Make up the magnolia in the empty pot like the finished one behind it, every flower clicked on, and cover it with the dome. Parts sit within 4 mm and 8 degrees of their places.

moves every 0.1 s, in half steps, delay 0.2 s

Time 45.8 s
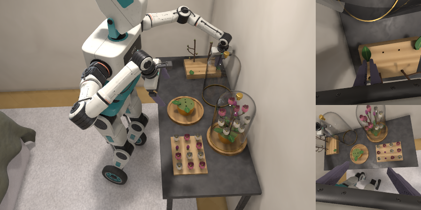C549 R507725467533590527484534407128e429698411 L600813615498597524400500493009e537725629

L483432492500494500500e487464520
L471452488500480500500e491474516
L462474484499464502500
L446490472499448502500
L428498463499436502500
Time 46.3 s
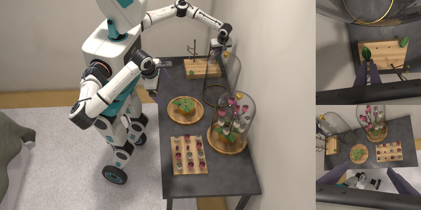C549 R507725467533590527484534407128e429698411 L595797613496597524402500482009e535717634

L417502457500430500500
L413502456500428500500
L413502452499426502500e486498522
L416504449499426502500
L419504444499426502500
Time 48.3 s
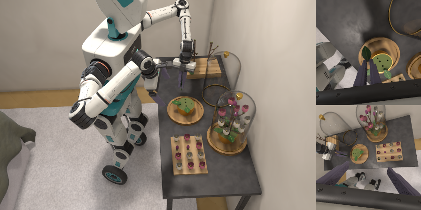C549 R507725467533590527484534407128e429697411 L534799545493597479595500468009e535717634

L511500488498486499500e487620498
L511498486500492497500e479632482
L509498482500494497500e468644463
L510502493500486500500e453642459
L512506501499482502500e458598466
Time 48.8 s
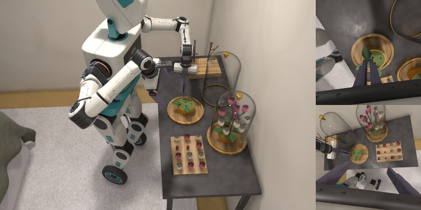C549 R507725467533590527484534407128e429697411 L536799537497597478599499484009e535741627

L509504494500484500500e478550473
L508502486500488500500e489532472
L509508482500488500500e481542463
L509516484501486498500e471550458
L504522491501490498500e475536476
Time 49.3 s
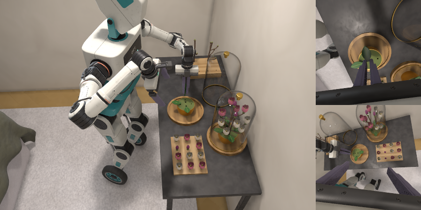C549 R507725467533590527484534407128e429697411 L539800535499597477600500498009e527765618

L502524497
L501516498
hold
hold
hold
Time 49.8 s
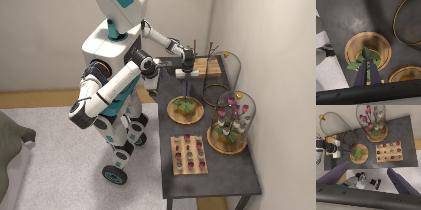C549 R507725467533590527484534407128e429697411 L540805533501597478600500504009e522773613

L500500500
L499504502500502500500
L497508500
L498510499
L500510500
L500512500
L500512500
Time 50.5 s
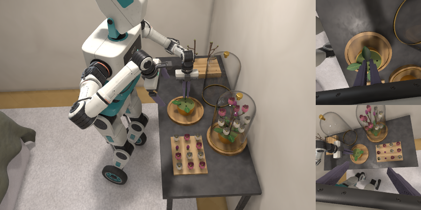C549 R507725467533590527484534407128e429697411 L540806533501597478600500503009e521773613

L500510500
L502510501
L502512501
L500512500
L500512500
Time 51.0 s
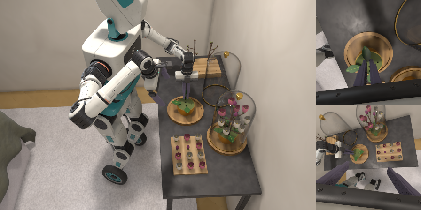C549 R507725467533590527484534407128e429697411 L540809533501597478600500503009e520774614

L500512500
L500510500
L500510500
L500512500
L500512500
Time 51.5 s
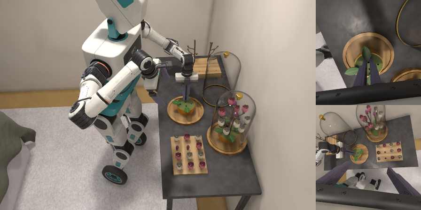C549 R507725467533590527484534407128e429697411 L540812533501597478600500503009e519775615

hold
L500500500
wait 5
L500500500500500500513
hold
hold
L500498500
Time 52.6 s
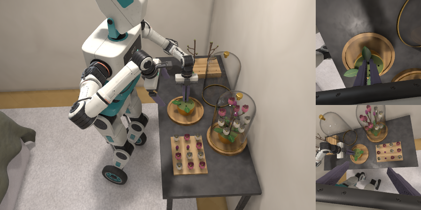C549 R507725467533590527484534407128e429697411 L540814533501597478600500503009e518775615

hold
hold
L500498500
L500490500500502500500
L500476500
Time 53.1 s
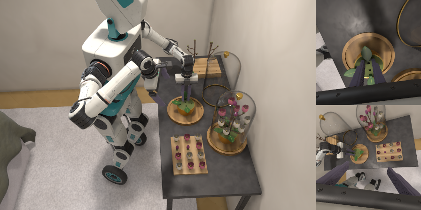C549 R507725467533590527484534407128e429697411 L540814533501597478600500503022e518775615

L499454502
L499438502500502500500
L501440508500506500500
L504452515500514500500
L505470524499526502500e517472520
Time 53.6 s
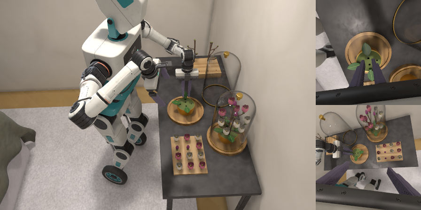C549 R507725467533590527484534407128e429697411 L540803533501597477600500501022e521773613

L503484530500538503500e523456540
L505488539500548500500e527438558
L507490550500558500500e522432567
L508494559500564500500e511442558
L510496563499568502500e504448551
